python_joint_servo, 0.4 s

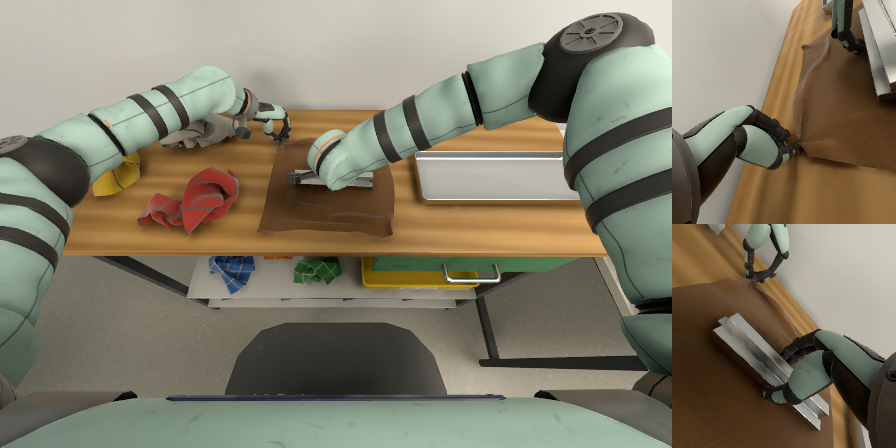R joints 101 27 -107 98 71 -77 136, 508 6 866, 3 0 -100, 100 -4 3, 41, tips 13 13 105, 18 66 105, 3 66 106. L joints 71 44 -67 66 106 -51 -10, 631 142 867, 2 -2 -100, -63 78 -3, 0, tips 13 -37 102, 19 -47 105, 4 -45 103. Torso joints 248. Base. Head 0 55. Camera 127 1 1354, 47 0 -88, 0 -100 0
right.servo_j([1.765, 0.463, -1.873, 1.705, 1.234, -1.340, 2.365])
right.gripper.move(0.041)
right.move_thumb(0.013, 0.013, 0.105)
right.move_index(0.018, 0.066, 0.105)
right.move_middle(0.003, 0.066, 0.106)
left.servo_j([1.240, 0.767, -1.165, 1.150, 1.857, -0.884, -0.168])
left.gripper.move(0.000)
left.move_thumb(0.013, -0.037, 0.102)
left.move_index(0.019, -0.047, 0.105)
left.move_middle(0.004, -0.045, 0.103)
torso.move(0.248)
base.move(0.000, 0.000, 0.000)
head.move(-0.002, 0.960)

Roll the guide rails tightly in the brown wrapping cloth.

right.servo_j([1.787, 0.480, -1.862, 1.724, 1.259, -1.350, 2.357])
right.gripper.move(0.047)
right.move_thumb(0.013, 0.009, 0.105)
right.move_index(0.018, 0.069, 0.105)
right.move_middle(0.003, 0.068, 0.106)
left.move_thumb(0.015, -0.045, 0.098)
left.move_index(0.017, -0.038, 0.101)
left.move_middle(0.004, -0.044, 0.102)
head.move(-0.004, 0.960)
